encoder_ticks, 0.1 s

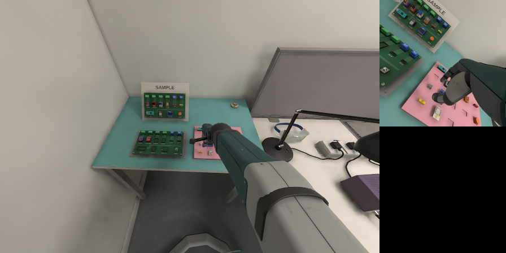R joints -88 24 99 19 9, 60 611 68, -9 3 -100, 15 99 1, 22, tips 15 21 124, 15 72 126, 6 43 74. Torso joints 477. Base. Head 83 49. Camera -51 250 605, 7 65 -76, 99 -11 0
1045,2324,3173,2262,2145,22,15,21,124,15,72,126,6,43,74,477,0,0,2048,2997,2609

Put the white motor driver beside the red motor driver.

1073,2281,3256,2222,2111,22,15,21,124,15,72,126,6,44,74,477,0,0,2048,2998,2610
